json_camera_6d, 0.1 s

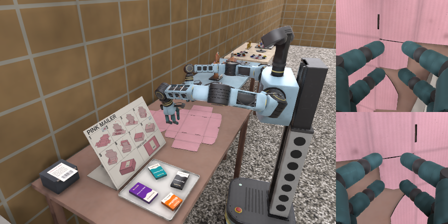R 161 -87 1705, 6 99 9, -35 10 -93, 19, tips 19 -18 130, 19 17 130, -19 17 130, -19 -17 130. L 38 47 1354, 28 70 66, -23 72 -66, 18, tips 19 18 130, 19 -16 129, -19 -16 129, -19 16 129. Base. Camera 789, -2 -89 -46
{"right": {"position": [0.161, -0.087, 1.705], "rotation": [0.934, -0.027, -0.356, -0.351, 0.105, -0.930], "gripper": 0.019, "thumb": [0.019, -0.018, 0.130], "index": [0.019, 0.017, 0.130], "middle": [-0.019, 0.017, 0.130], "ring": [-0.019, -0.017, 0.130]}, "left": {"position": [0.038, 0.047, 1.354], "rotation": [0.931, -0.032, -0.365, -0.233, 0.716, -0.658], "gripper": 0.018, "thumb": [0.019, 0.018, 0.130], "index": [0.019, -0.016, 0.129], "middle": [-0.019, -0.016, 0.129], "ring": [-0.019, 0.016, 0.129]}, "base": [0.000, 0.000, 0.000]}

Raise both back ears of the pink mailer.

{"right": {"position": [0.160, -0.078, 1.710], "rotation": [0.934, -0.026, -0.356, -0.351, 0.105, -0.930], "gripper": 0.010, "thumb": [0.019, -0.012, 0.128], "index": [0.019, 0.007, 0.126], "middle": [-0.019, 0.007, 0.126], "ring": [-0.019, -0.007, 0.126]}, "left": {"position": [0.040, 0.089, 1.377], "rotation": [0.932, -0.030, -0.362, -0.232, 0.716, -0.658], "gripper": 0.016, "thumb": [0.019, 0.015, 0.129], "index": [0.019, -0.014, 0.130], "middle": [-0.019, -0.014, 0.130], "ring": [-0.019, 0.013, 0.130]}, "base": [0.000, 0.000, 0.000]}
